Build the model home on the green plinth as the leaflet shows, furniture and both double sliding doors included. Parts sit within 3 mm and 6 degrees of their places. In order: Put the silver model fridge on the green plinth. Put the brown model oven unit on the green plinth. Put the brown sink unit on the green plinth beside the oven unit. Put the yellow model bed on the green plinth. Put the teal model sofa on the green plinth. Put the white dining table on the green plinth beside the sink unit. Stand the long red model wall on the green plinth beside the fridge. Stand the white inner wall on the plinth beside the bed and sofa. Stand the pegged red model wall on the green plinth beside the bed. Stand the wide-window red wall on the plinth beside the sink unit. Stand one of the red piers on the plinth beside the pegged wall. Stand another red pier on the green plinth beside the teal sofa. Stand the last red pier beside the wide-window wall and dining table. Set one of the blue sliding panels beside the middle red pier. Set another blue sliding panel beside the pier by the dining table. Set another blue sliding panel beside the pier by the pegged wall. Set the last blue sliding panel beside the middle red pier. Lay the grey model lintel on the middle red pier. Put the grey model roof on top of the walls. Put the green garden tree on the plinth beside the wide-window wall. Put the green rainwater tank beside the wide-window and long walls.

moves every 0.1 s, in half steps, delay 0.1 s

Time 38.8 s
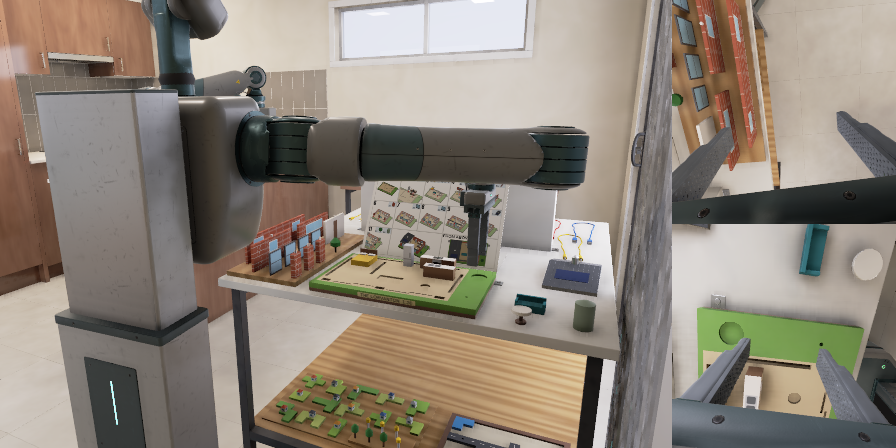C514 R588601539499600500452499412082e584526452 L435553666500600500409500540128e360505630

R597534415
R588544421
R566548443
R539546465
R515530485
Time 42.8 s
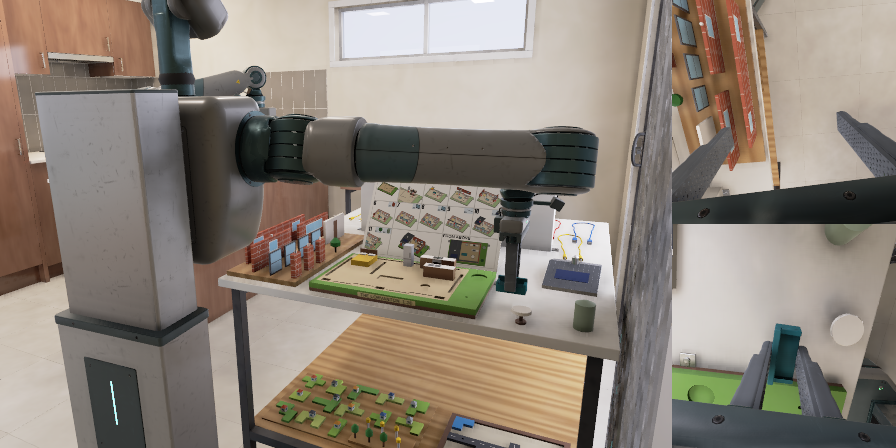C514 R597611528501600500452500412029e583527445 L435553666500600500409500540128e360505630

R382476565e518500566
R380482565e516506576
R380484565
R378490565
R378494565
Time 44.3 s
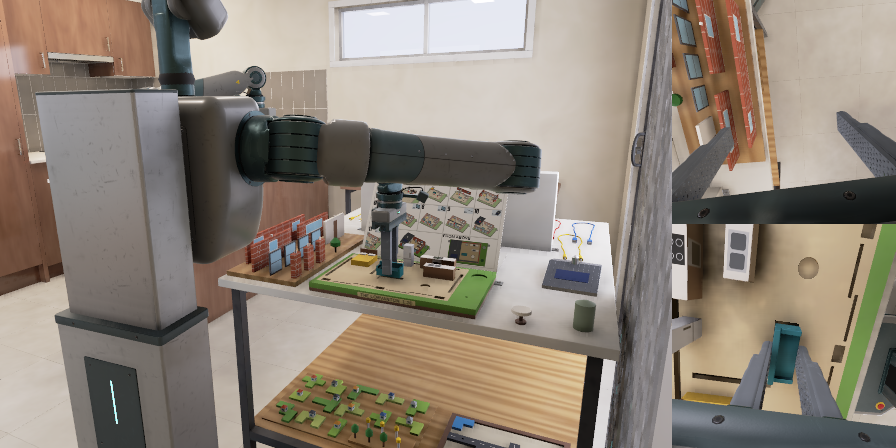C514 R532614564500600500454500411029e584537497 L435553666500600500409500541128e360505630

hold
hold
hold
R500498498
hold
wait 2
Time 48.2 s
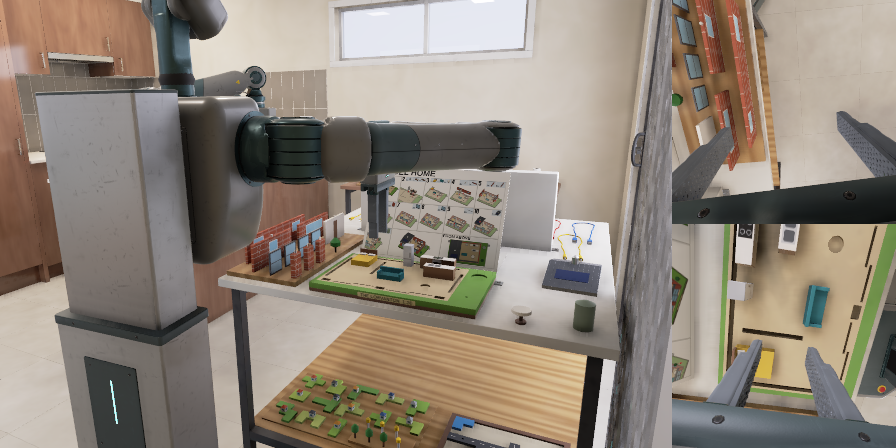C514 R526593580500600500453500412054e580527514 L435553666500600500409500541128e360505630

B491496470
B488494458
B485493447
B483492438
B481491432
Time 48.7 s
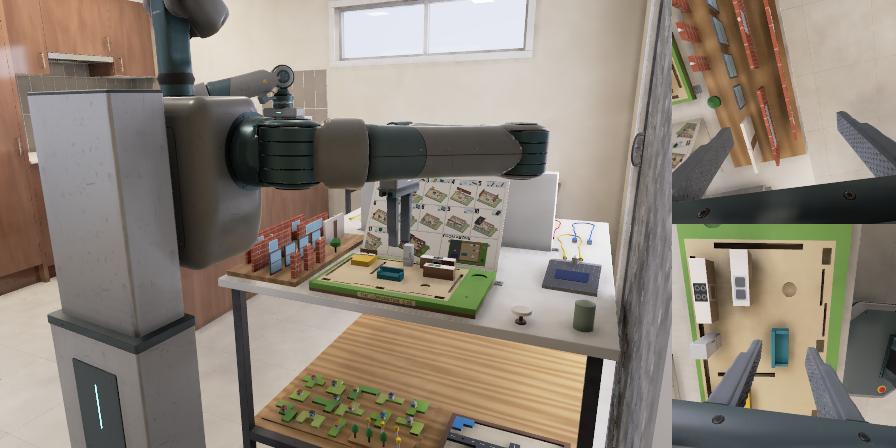C514 R539593555500600500440500420054e583527487 L463553655500600500416500554128e380505630

B479490428
B478491426
B479491426
B480491428
B481491433
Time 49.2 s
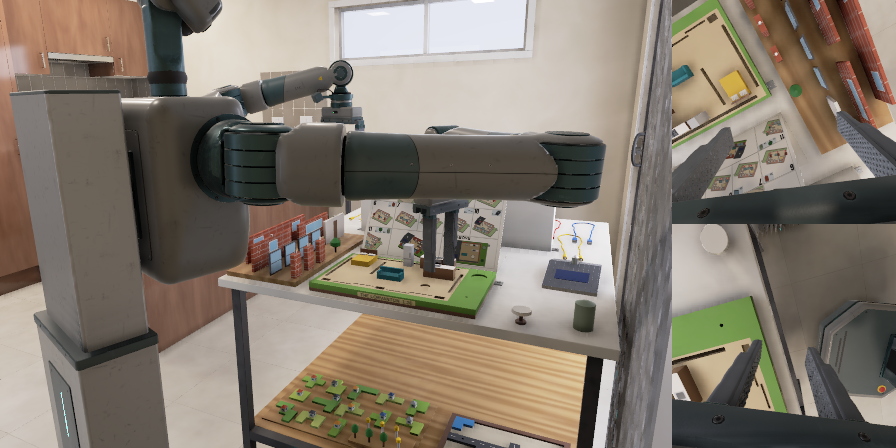C514 R553593506500600500421500439054e576527430 L507553623500600500434500575128e420505623

B483492441
B486493450
B489495460
R497498504 B492497471
B496498484
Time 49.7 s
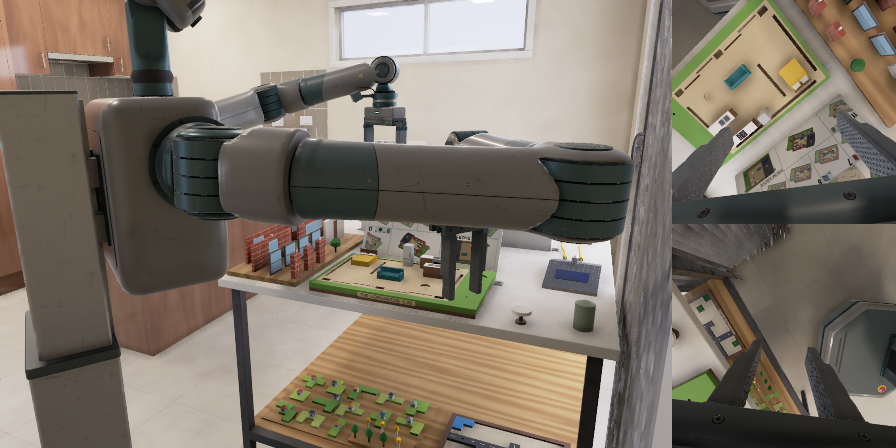C514 R555593469500600500410500457054e559527384 L533553592500600500451499587128e452505608

hold
hold
hold
hold
hold
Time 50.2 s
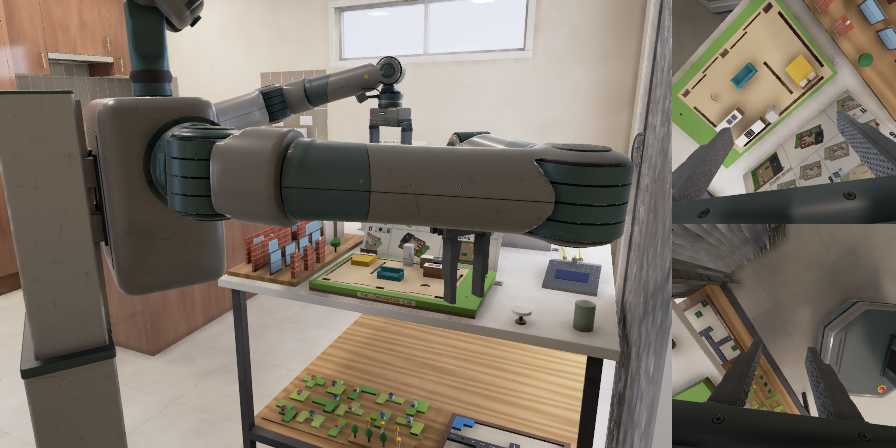C514 R555593468500600500409500458054e558527383 L535553592500600500452500588128e453505608

hold
hold
hold
R517502517500498500511 L488512520500494500500
R540508536500496500500 L478524543500488500500
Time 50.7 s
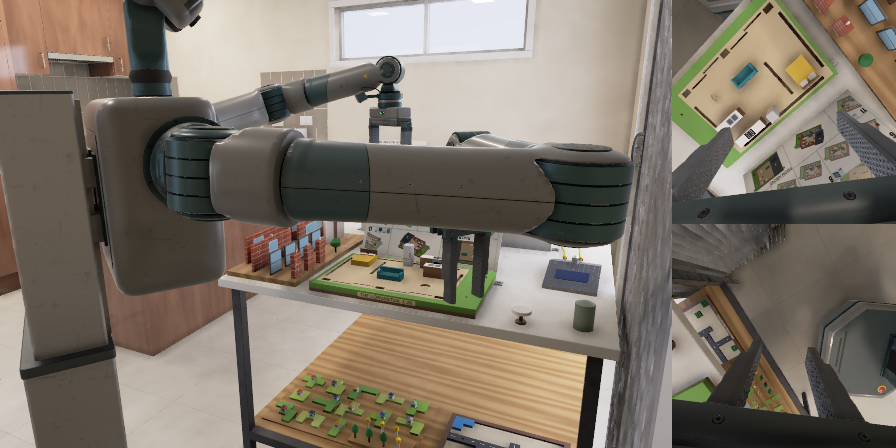C514 R555593468500600500410500457059e558527383 L534553592500600500452500588128e453505608

R568514562500494500500 L464542575500480500500
R585518579500492500500 L456552595500476500500
R595522589500492498500 L449558608500472500500
R601524592500492498500 L449562610500470498500
R603528593500492498500 L452564603500472498500
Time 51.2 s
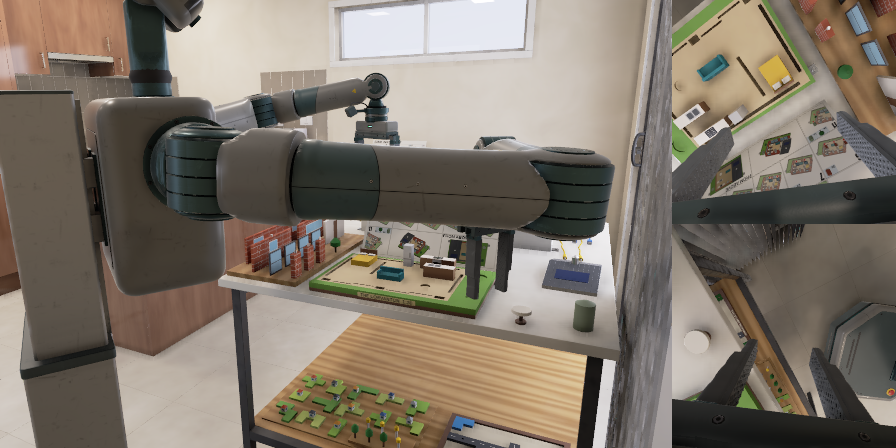C514 R572597483499600499412499453065e561529397 L526564611500600500437500578128e443511614

R601534590500490498500 L456570593500474500500
R596546585503492496500 L467564567500482500500
R588556575503492496500 L480554539502490500500
R563558553 L491532515502496500500
R537552529
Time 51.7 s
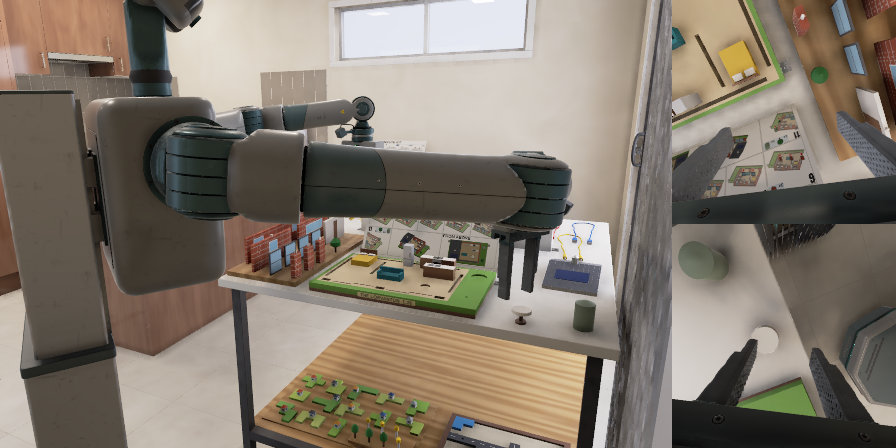C514 R594607503498600499415498447065e562534422 L518578627500600500426500567128e434519619

R516534511
hold
hold
hold
hold
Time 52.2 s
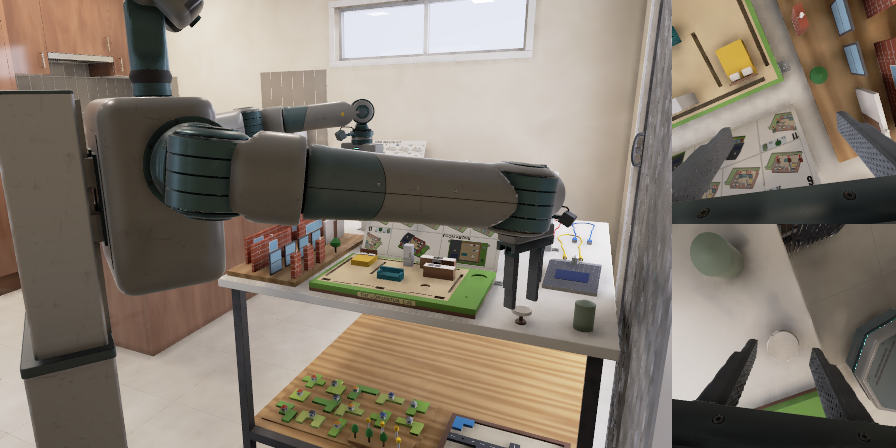C514 R597613506500600500415500447065e560537429 L518579627500600500426500567128e433519619

L498498498
hold
R499498496 L497496495
L497494495
R499498496
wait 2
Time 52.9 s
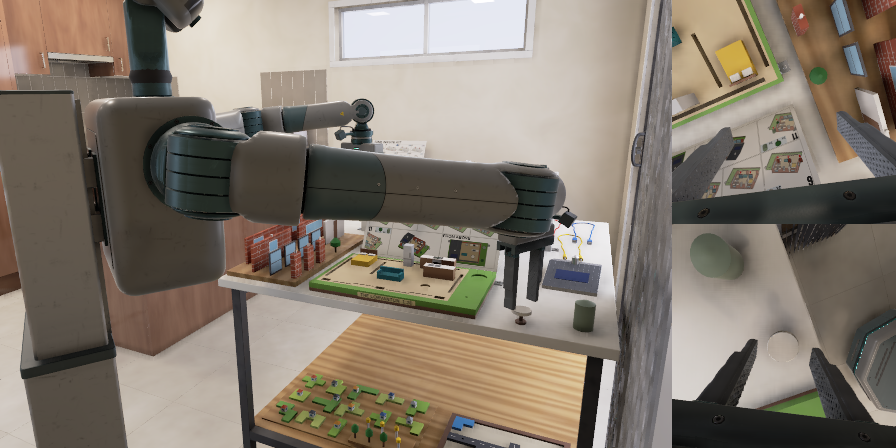C514 R597613506500600500415500447065e560537428 L518579627500600500426500567128e433519619

R500512498500498500500
R502524498
R500534498
R500532498
R498522498
hold
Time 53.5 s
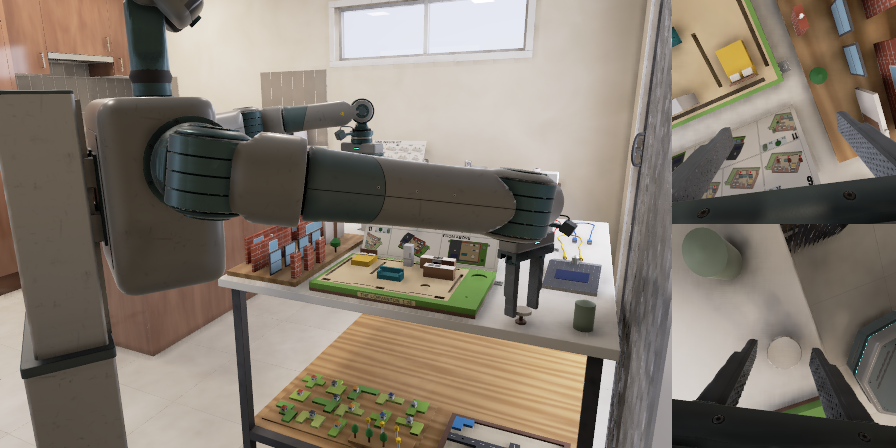C514 R598618506500600500416500446065e560540429 L518579627500600500426500567128e433519619

R498500498
hold
hold
R498498498500500500470
hold
hold
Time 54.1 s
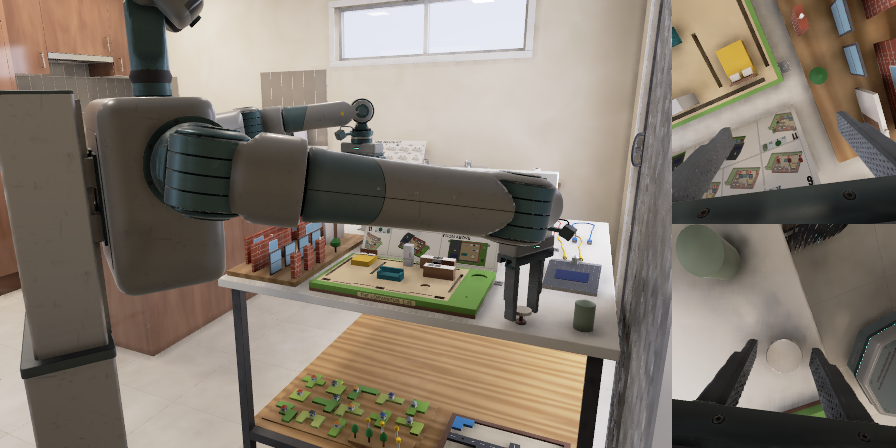C514 R598620506500600500416500446060e560541429 L518579627500600500426500567128e433519619

hold
R496486499
R493462503
R476442520500500500490
R449432545
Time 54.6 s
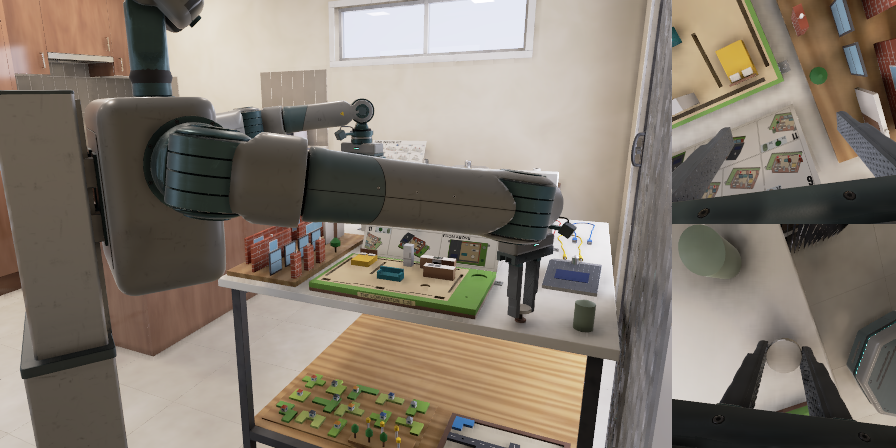C514 R597617506500600500416500446040e560540429 L518579627500600500426500567128e433519619

R424438569500500500500
R411450585 L498498498
R406464590e485480570
R401474591
R401484593
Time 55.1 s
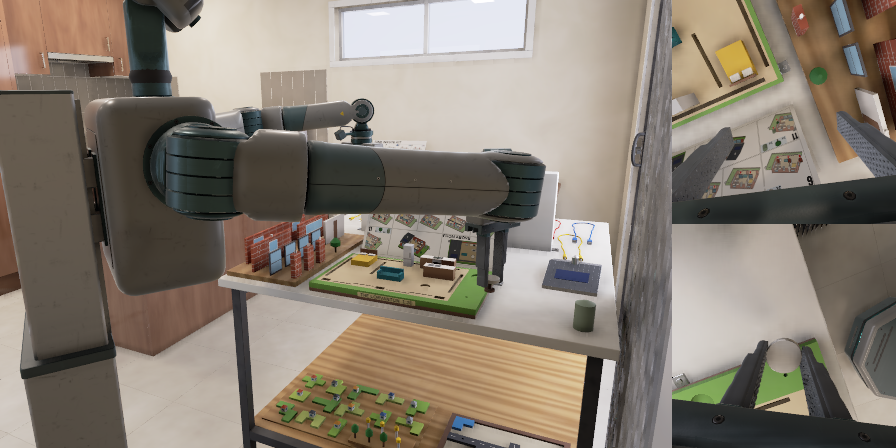C514 R582605521500600500416500446040e559534439 L518579627500600500426500567128e433519619

R399494593
R403506592
R406520586
R424532569
R449540545
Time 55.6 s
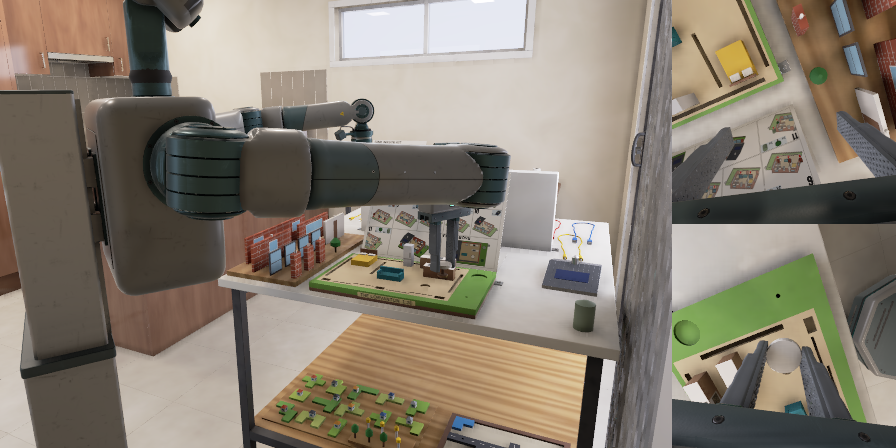C514 R560605542500600499416500446040e552533458 L518579627500600500426500567128e433519619

R474534521
R491520506
hold
R498500498
hold
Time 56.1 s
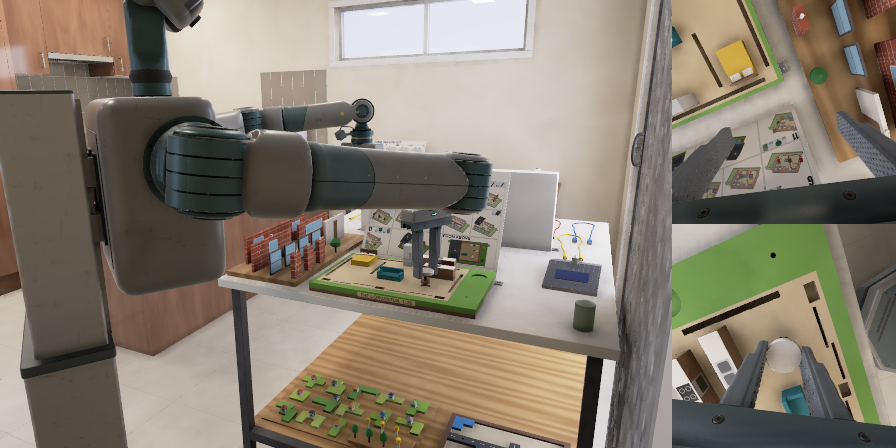C514 R553611549500600500416500446040e549537464 L518579627500600500426500567128e433519619

hold
R498502498
R500508498
R500512498
R500512498
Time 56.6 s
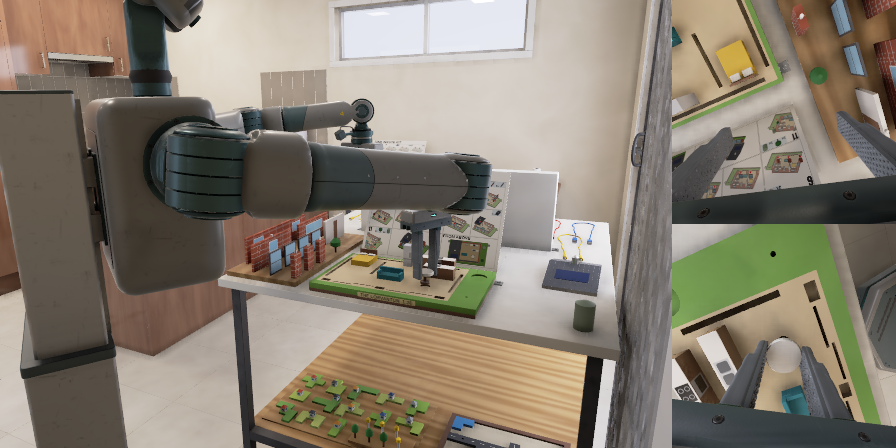C514 R553612549500600500416500446040e548538464 L518579627500600500426500567128e433519619

R498510498
R498510498
hold
hold
hold
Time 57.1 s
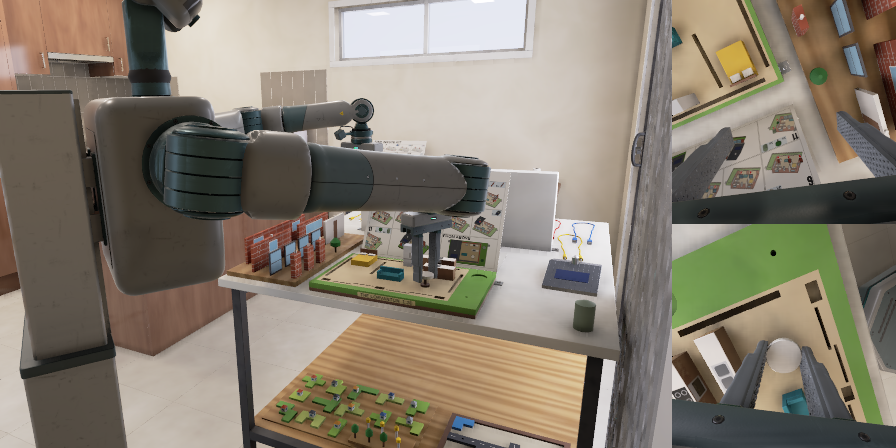C514 R553614549500600500416500446040e548539464 L518579627500600500426500567128e433519619

hold
hold
R498500498500500500526 L498496498500500498460
L498498498500500500460
L498498498500500500460
L499498496500500500460
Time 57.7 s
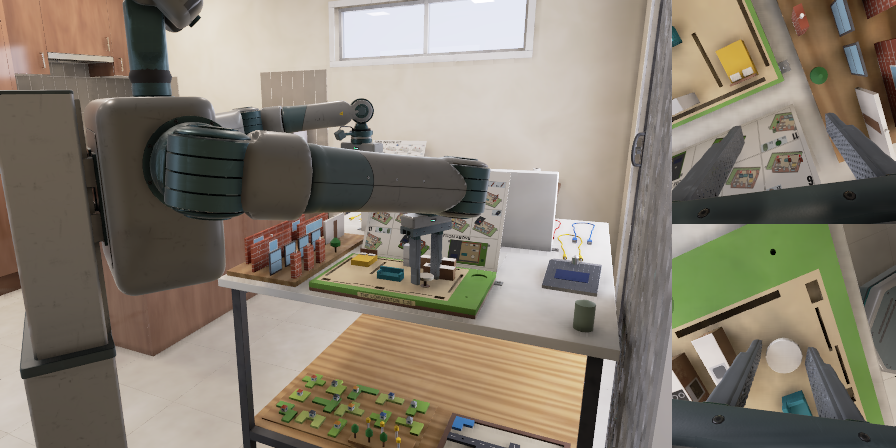C514 R553615549500600499416500446066e548539464 L518579627500600500426500567089e433519619

L499496496500500500460
L499496496500500500483
hold
hold
R501486494 L492498499500490500500
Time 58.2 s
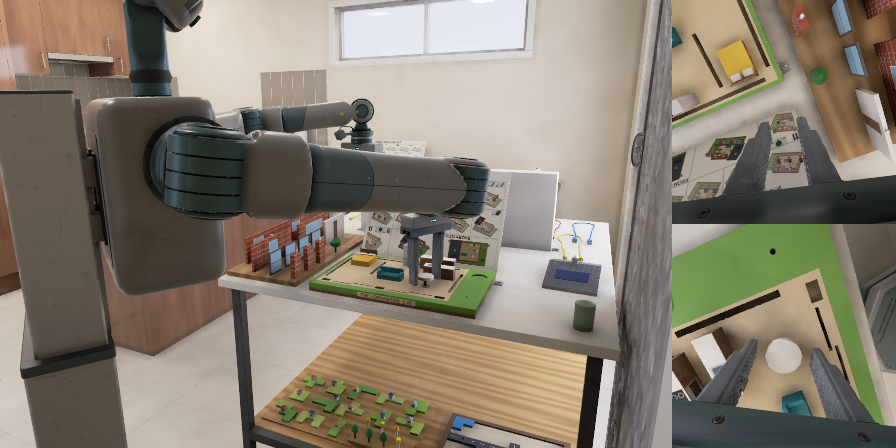C514 R553615549500600499416500446066e548539464 L518579627500600500426500567032e433519619

R504462491 L479500502500472500500
R515434476 L460502505500448500500
R529414455 L444502506500426500500
R545408433 L433502508500410500500e438502517
R556408417 L429504509500402500500e434500516
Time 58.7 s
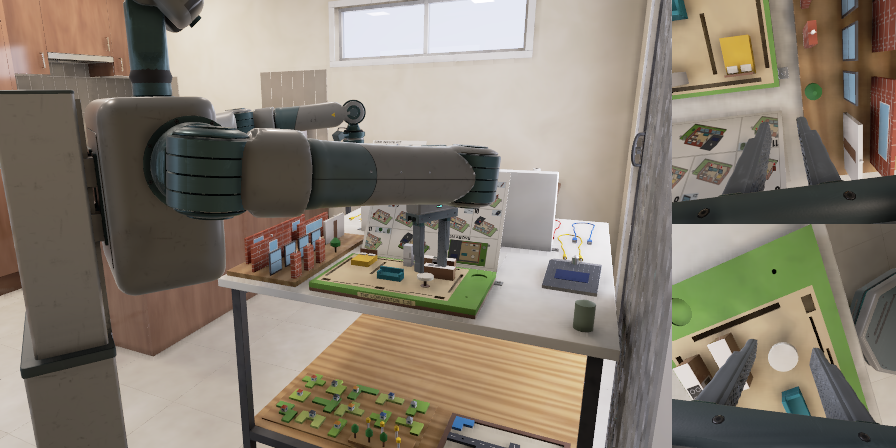C514 R556604544500600500416500446066e551534460 L511580629500600500407500537032e427520621

R562414410 L427504509500400500500
R564420406 L427506511500400500500
R567424405 L429504511500400500500
R567430403 L429504511500400500500
R569438401 L427506511498400500500
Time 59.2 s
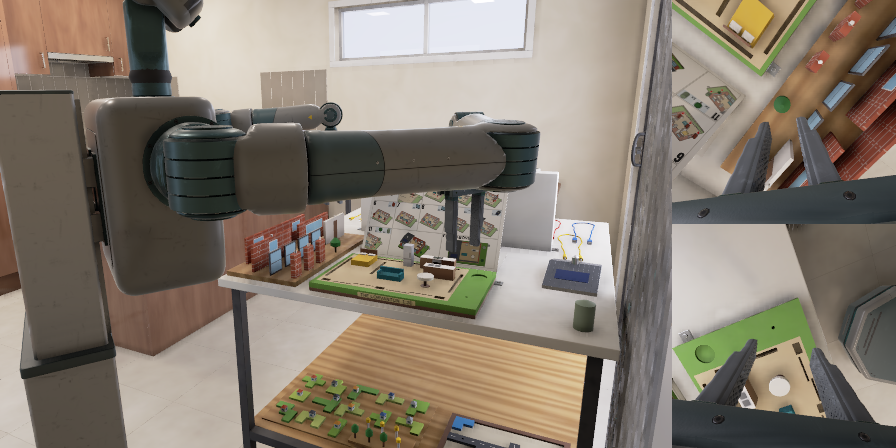C514 R571585524500600500416500446066e559523441 L494581631501600500408501461032e410520624

R570450399 L427506511498400500500
R561470412 L427508511498400502500
R543496433 L429508509500402502500e443500499
R526512460 L429508509500402500500
L429510511500400500500
